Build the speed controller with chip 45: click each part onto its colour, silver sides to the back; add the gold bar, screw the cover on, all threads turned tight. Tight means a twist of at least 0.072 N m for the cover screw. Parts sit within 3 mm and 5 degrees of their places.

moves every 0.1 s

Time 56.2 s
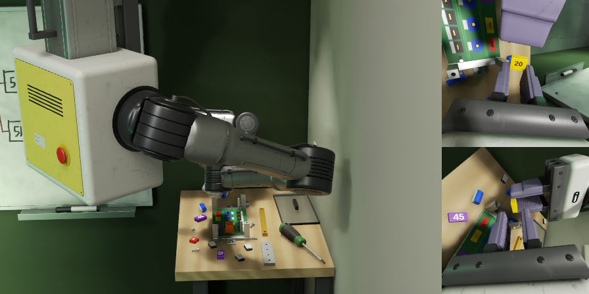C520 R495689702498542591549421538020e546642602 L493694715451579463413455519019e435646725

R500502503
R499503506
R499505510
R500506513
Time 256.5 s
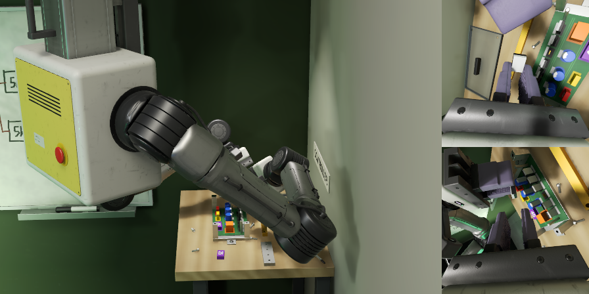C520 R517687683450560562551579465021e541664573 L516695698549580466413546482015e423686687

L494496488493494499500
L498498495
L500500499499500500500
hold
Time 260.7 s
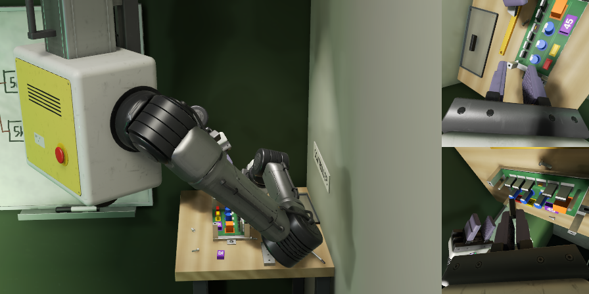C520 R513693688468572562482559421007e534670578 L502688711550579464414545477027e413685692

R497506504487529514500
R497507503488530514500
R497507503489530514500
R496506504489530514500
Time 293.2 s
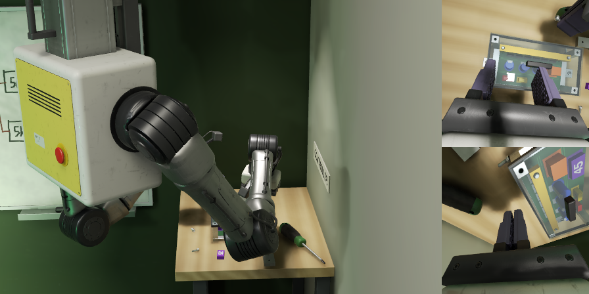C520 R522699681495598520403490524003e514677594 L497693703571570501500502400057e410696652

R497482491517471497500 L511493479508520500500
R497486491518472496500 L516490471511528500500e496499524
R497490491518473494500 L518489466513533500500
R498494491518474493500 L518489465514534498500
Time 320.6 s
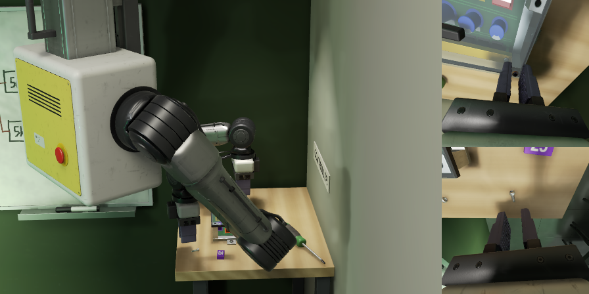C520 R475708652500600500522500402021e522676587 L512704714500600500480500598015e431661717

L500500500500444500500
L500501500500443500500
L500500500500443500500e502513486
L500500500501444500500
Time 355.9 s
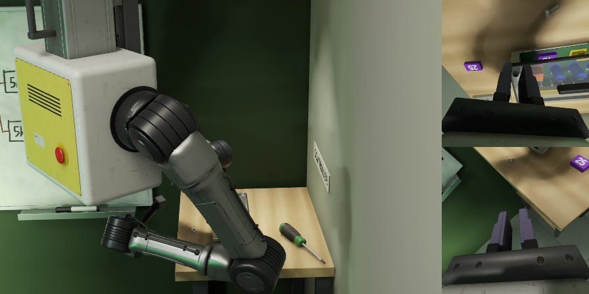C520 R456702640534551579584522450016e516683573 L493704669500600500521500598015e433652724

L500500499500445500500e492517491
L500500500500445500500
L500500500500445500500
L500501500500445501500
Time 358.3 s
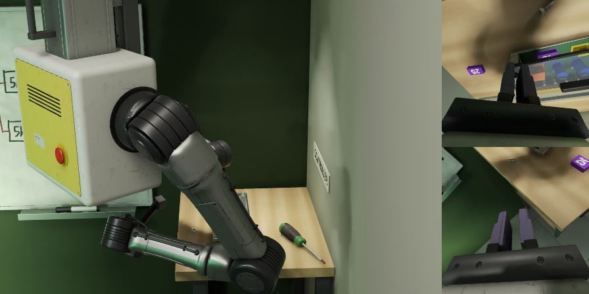C520 R456702640534551579584522450016e516683573 L492704669499600500549500587008e435648725

L501500499500555499500
L501500498499555499500
L501500498499555500500
L501500498499555500500
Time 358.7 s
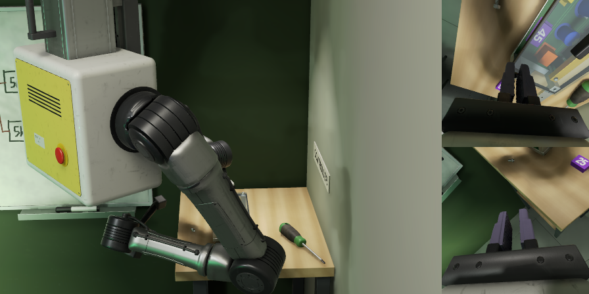C520 R456702640534551579584522450016e516683573 L493704669500600500596500527008e438641728

L501500498499556500500e511480504
L500500498499556500500
L500500498500555499500
L500499498500555499500
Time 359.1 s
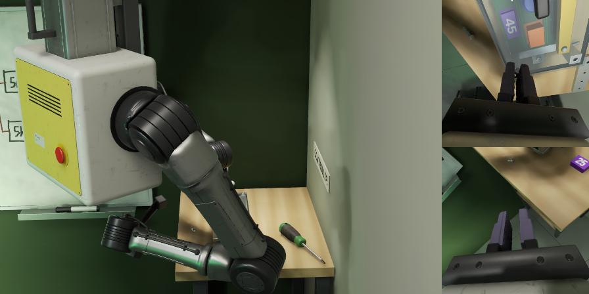C520 R456702640534551579584522450016e516683573 L493704669500600500587500450008e443634729

L500499498499555500500
L500499498499555500500
L499499498499556500500
L499499499500556500500
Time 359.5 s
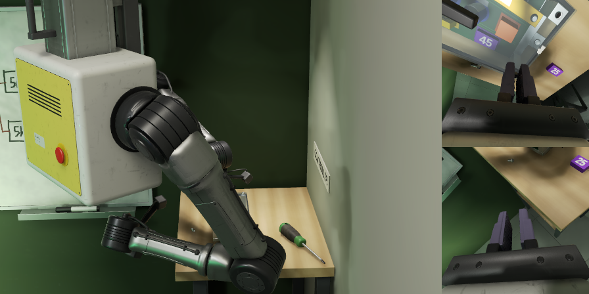C520 R456702640534551579584522450016e516683573 L493704669500600500525500403008e447627729

L499499499500555500500e513480498
L499499499500555500500
L499499499500552500500
L499499500500533500500
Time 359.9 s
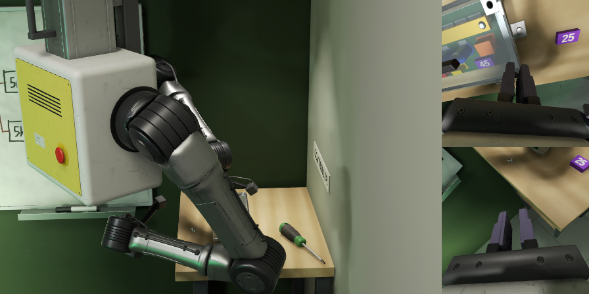C520 R456702640534551579584522450016e516683573 L493704669500600500450500413008e452620728

L499499500500513500500
hold
hold
L499499500500494500510
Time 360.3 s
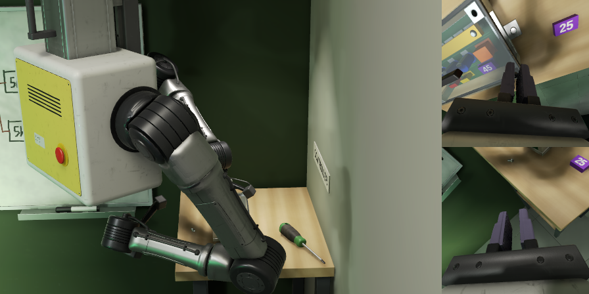C520 R456702640534551579584522450016e516683573 L493704669500600500440500420008e452619728

L499499500500485500507
L499499500500469501500
L499499500500454501500
L500500500500445500500
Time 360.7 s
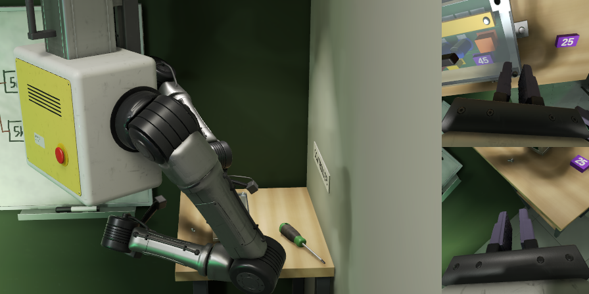C520 R456702640534551579584522450016e516683573 L493704669499600500476500403015e450622728

L500500500500444500500
L500500500500444500500
L500500500500445500500
L500501500501445500500
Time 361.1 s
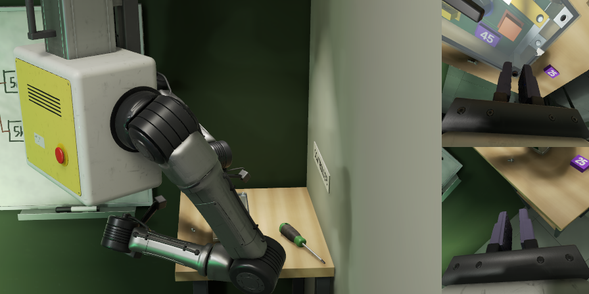C520 R456702640534551579584522450016e516683573 L493704669500600499553500415015e445630729

L500500500501445500500e492515499
L500500500500445500500
L500500500500444500500
L500500500500444501500
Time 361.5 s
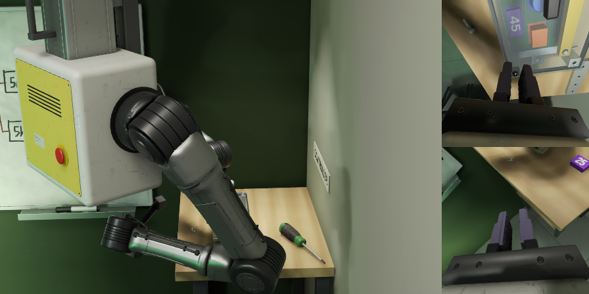C520 R456702640534551579584522450016e516684573 L493704669500600500598500478015e441637728

L500500500500445500500
L500500500500445500500
L500501500500445500500e492515495
L500501500500445501500
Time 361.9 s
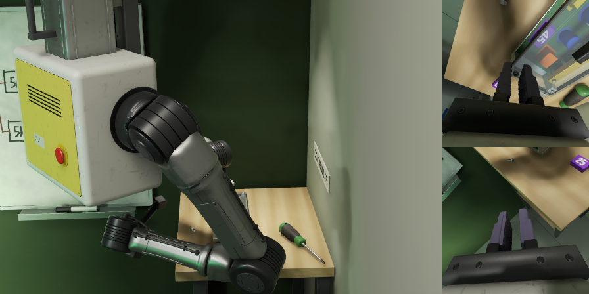C520 R456702640534551579584522450016e516683573 L492704669500600499584500554015e437644727

L501500500501445500500
L500500500501445500500
L500500499500445500500
L500500500500445500500
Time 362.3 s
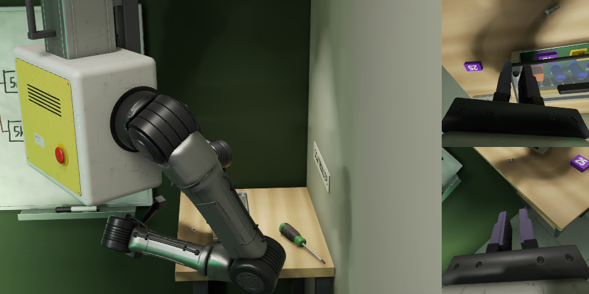C520 R456702640534551579584522450016e516683573 L493704669500600500521500598015e433651724

L500500500500445500500e492516492
L500500500500445500500
L500500500500444500500
L500500500500445500500
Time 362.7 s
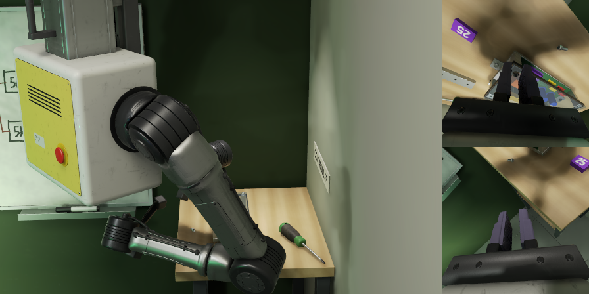C520 R456702640534551579584522450016e516683573 L493704669500600500445500584015e429659720

L500500499500445500500
L500500500501445500500e493518486
L500500500501445501500
L500500500500444500500
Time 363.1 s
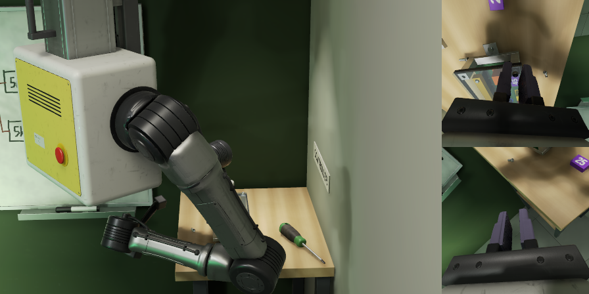C520 R456702640534551579584522450016e516683573 L493704669500600500402500520015e426667714

L500501500500449500485
hold
L500500500500501500500
L501499501500529500500e505487513
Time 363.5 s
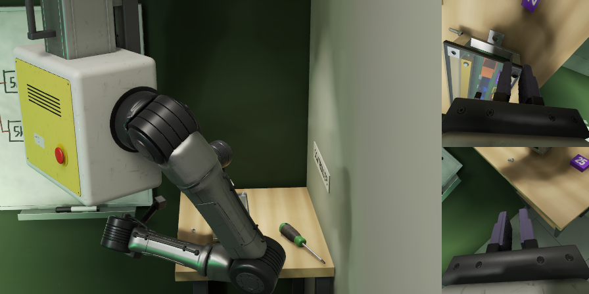C520 R456702639534551579584522450016e516683573 L493704668500600500402500479015e423672710

L500500501500546500500
L500500500500554500500
L500500500500556500500e509478518
L501500500500556500500
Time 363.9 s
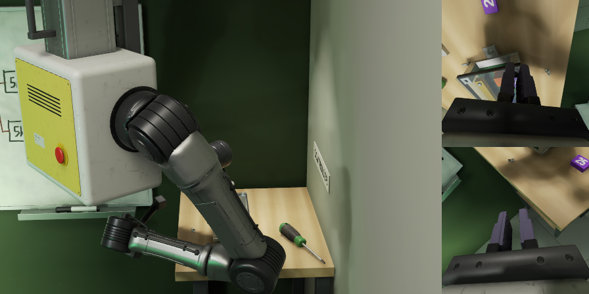C520 R456702640534551579584522450016e516683573 L492704669499600500412500548008e427664717

L501500500499555500500
L501500500499555500500
L501500500500555499500
L501499500500555499500e510479512
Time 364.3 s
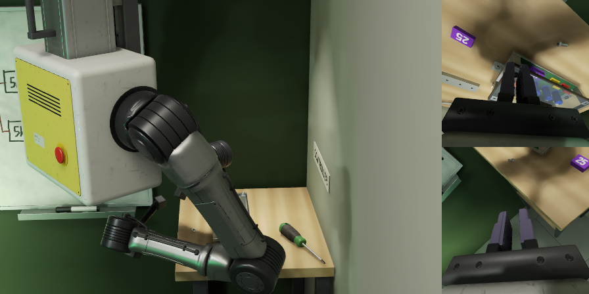C520 R456702640534551579584522450016e516683573 L492704669499600500472500596008e430656722

L501499499499555499500
L501499499499556500500
L501499499500556500500
L501499499500556500500
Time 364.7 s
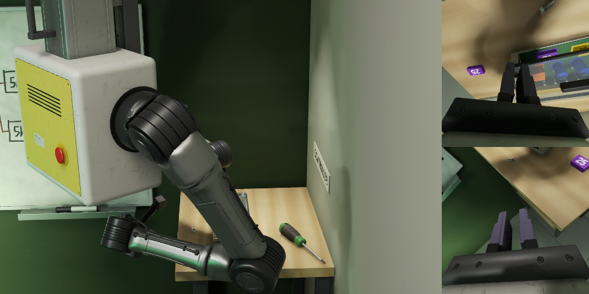C520 R456702640534551579584522450016e516683573 L492704669499600500549500587008e435648725

L501499499499555500500
L501499498499555500500e511480506
L501499498499555499500
L501499498499555499500
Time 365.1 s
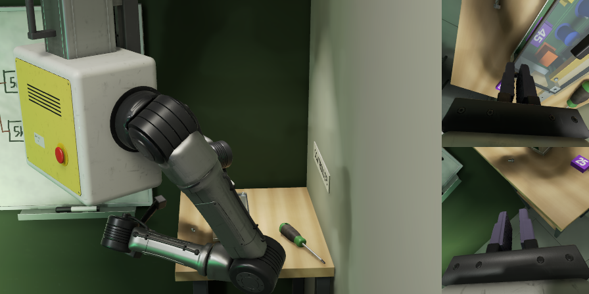C520 R456702640534551579584522450016e516683573 L493704669499600500596501526008e439641728

L501499498500556499500
L500499498500556500500
L500499498499556500500
L500499498499555500500e512480502
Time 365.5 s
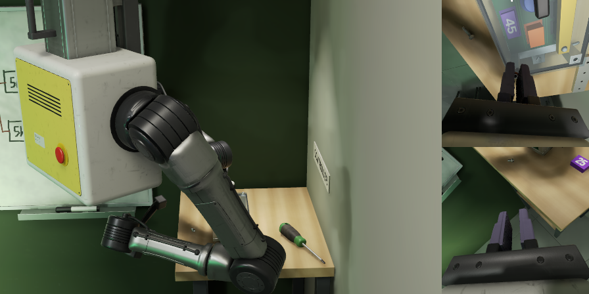C520 R456702640534551579584522450016e516683573 L493704669500600500586500450008e443634729

L500499498499555500500
L500499498500555500500
L500499498500555500500
L499499499499556500500
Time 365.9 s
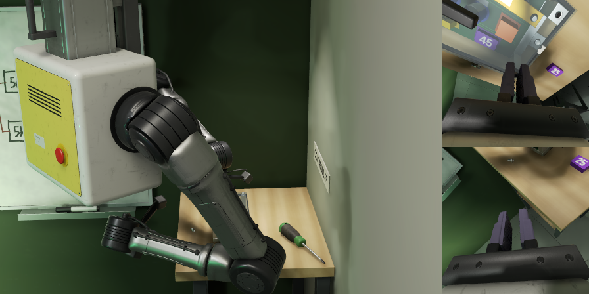C520 R456702640534551579584522450016e516683573 L493704669500600500525500403008e448626729

L499499499499556500500
L499499499499555500500
L499499499500551500500
L499499499500534500500
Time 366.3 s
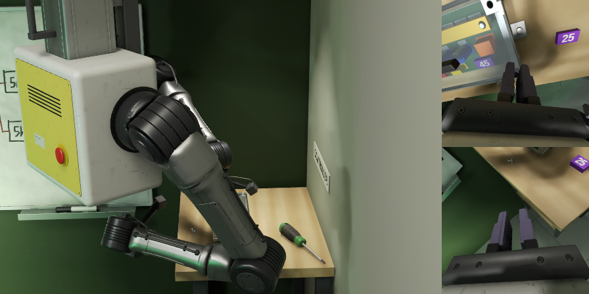C520 R456702640534551579584522450016e516683573 L493704669500600500450500413008e451620728

hold
hold
hold
L499499500500494500510
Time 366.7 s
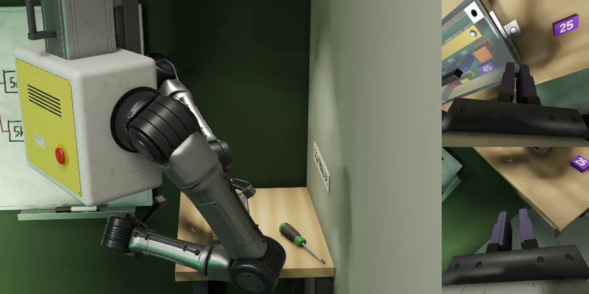C520 R456702640534551579584522450016e516683573 L493704669500600500440500420008e452619728

L499499500500485500507
L499499500500469501500
L500500500500454501500e493510502
L501500500500446500500
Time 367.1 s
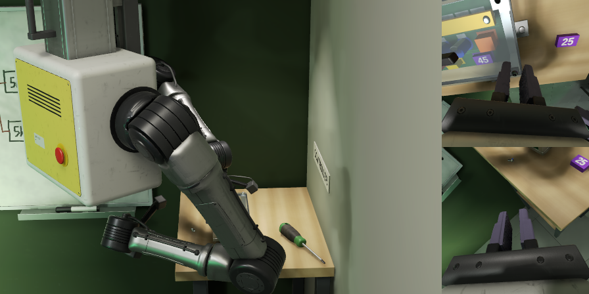C520 R456702640534551579584522450016e516683573 L492704669499600500476500403015e450622728

L501500500500444500500
L500500500500445500500
L499500501501445500500
L500500500501445500500
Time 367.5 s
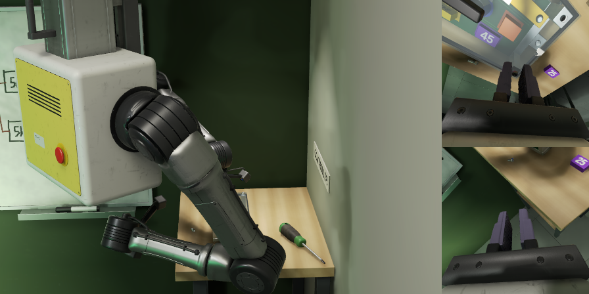C520 R456702640534551579584522450016e516683573 L493704669500600500552500415015e446629729

L500501500500444500500
L500501500500444500500
L500500500500445501500
L500500500500445500500
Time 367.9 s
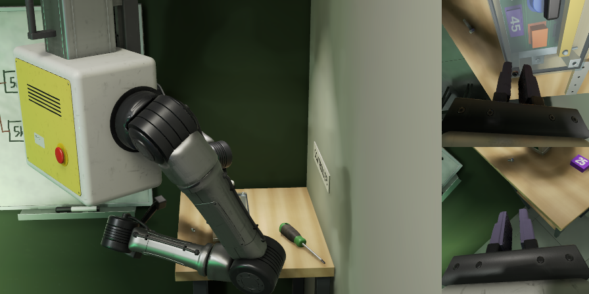C520 R456702640534551579584522450016e516683573 L493704669500600500598500478015e441637728

L500500500500445500500e492515497
L499500500500445500500
L500500500500445500500
L500500500500444501500
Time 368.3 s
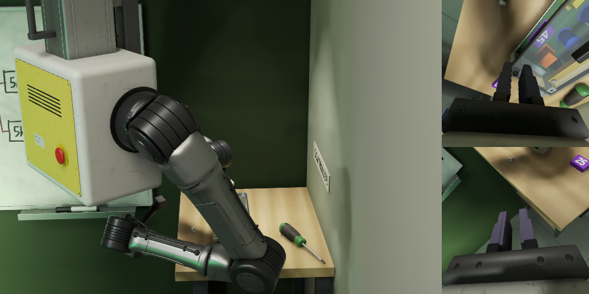C520 R456702640534551579584522450016e516683573 L493704669500600499585500553015e437643727

L500500499500444501500
L501500500501445500500
L500500500501445500500e492516493
L500500500500445500500
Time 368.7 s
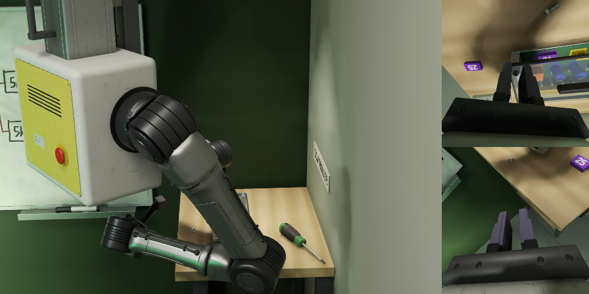C520 R456702640534551579584522450016e516683573 L493704669500600500521500598015e433651724

L500500500500445500500
L500501500500445500500
L500501499500445500500
L500500500500444500500e492517489
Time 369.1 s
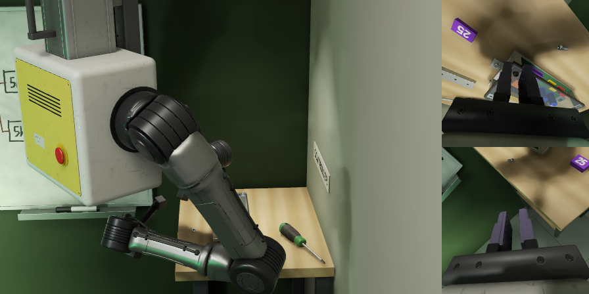C520 R456702640534551579584522450016e516683573 L493704669500600500446500584015e429659720

L500500500500444501500
L500500500501445501500
L500500499501445500500
L500500499501445500500
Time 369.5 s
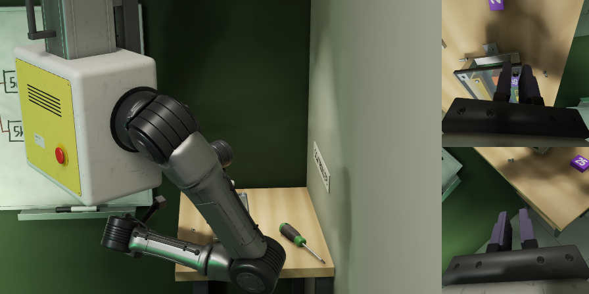C520 R456702640534551579584522450016e516683573 L493704668500600500402500520015e426667714

L500500501500450500485e492517485
hold
L500500500500500500500
L500500500500528500500
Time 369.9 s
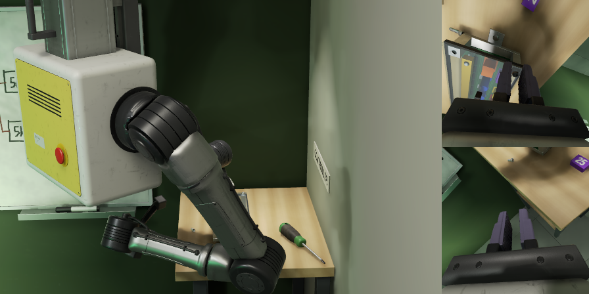C520 R456702640534551579584522450016e516683573 L493704669500600500402499479011e424671711

L500500500500546500500
L500500500500554499500e509478518
L500500500500555499500
L501500500500555500500
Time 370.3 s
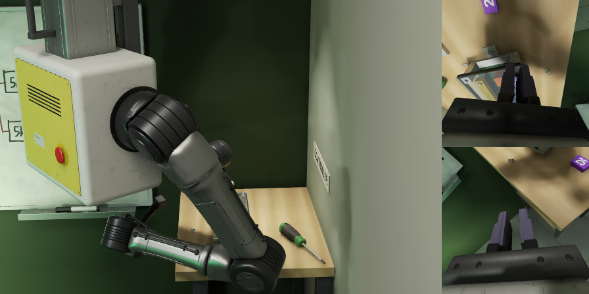C520 R456702640534551579584522450016e516683573 L492704669500600500412500548008e427663717

L501500500500555500500
L501500500500556500500
L501500500500555500500
L501500500499555500500e510479512
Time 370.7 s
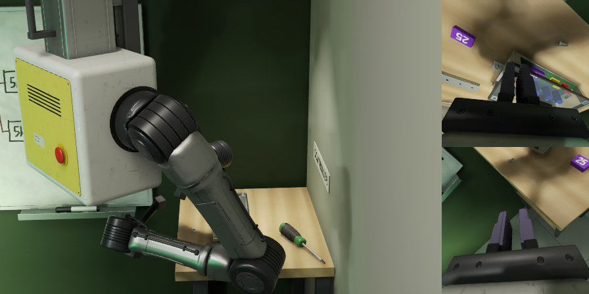C520 R456702640534551579584522450016e516683573 L492704669499600500472500596008e431656722

L501500499499556500500
L501500499500556500500
L501500499500555499500
L501500499499555499500
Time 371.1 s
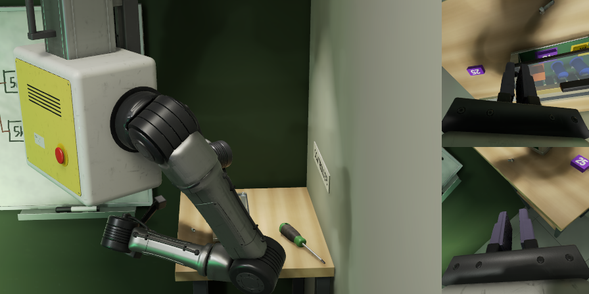C520 R456702640534551579584522450016e516683573 L492704669499600500549500587008e435648725

L501500499499555500500e511480506
L501500499500556500500
L501500498500556500500
L501500498499555499500
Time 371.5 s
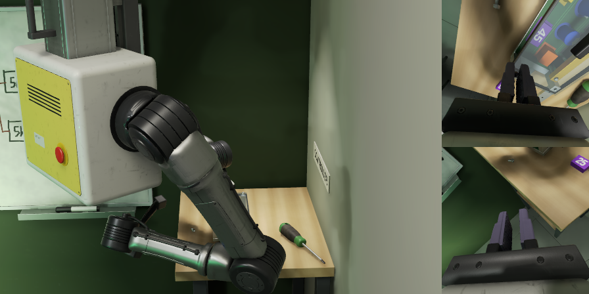C520 R456702640534551579584522450016e516683573 L493704669499600500597501526008e439640728

L501500498499555500500
L500500498499555500500
L500500498500555500500e511481503
L500499498499556499500
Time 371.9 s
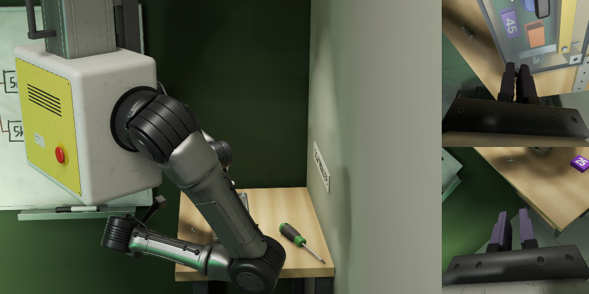C520 R456702640534551579584522450016e516683573 L493704669499600500587501450008e443633729

L500499498499556500500
L500499498499555500500
L500499499500555500500
L500499499500555500500
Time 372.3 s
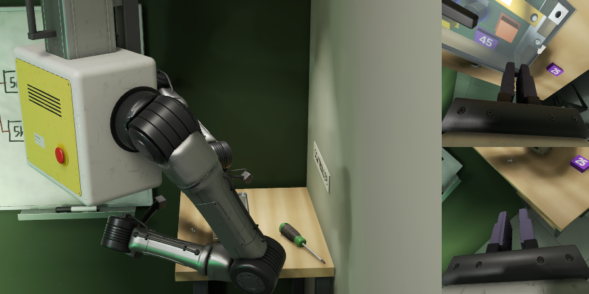C520 R456702640534551579584522450016e516683573 L493704669499600500525500403008e447626729

L500499499499555500500
L499499499499556500500e512480498
L499499499499552500500
L499499499500533500500
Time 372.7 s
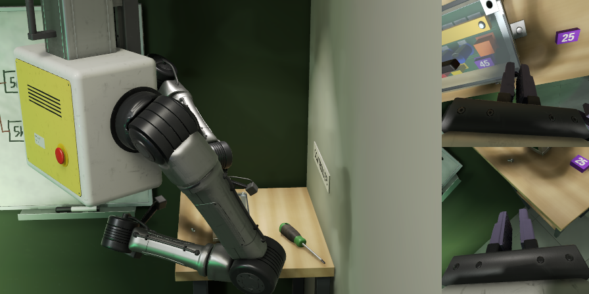C520 R456702640534551579584522450016e516684573 L493704669500600500450500413008e452619728

L500499500500513500500
hold
hold
L500499500500494500510
